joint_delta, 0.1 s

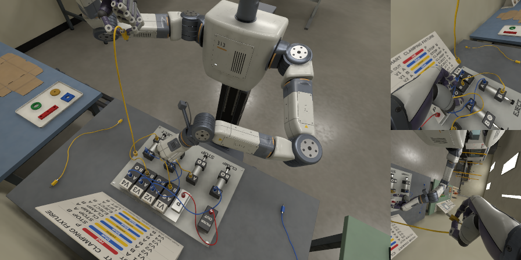R joints 95 47 -38 91 127 -88 -85, 487 -166 615, 63 53 -57, -64 77 0, 2, tips 19 34 106, 18 58 108, 6 45 63, -11 44 55, -22 43 50. L joints 70 27 -72 103 62 -62 50, 534 -52 217, -17 -29 -94, -87 50 0, 21, tips 15 -21 124, 15 -72 126, 7 -44 74, -10 -41 66, -21 -39 59. Torso joints 764. Base. Camera 814 210 897, -51 -26 -82, -50 87 3

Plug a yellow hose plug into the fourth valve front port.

R500500500500500500500498t500510494i502490494m500500500r501500501l500500500 Lt500500500i500500500m500500500r500500500l500500500 B500500500
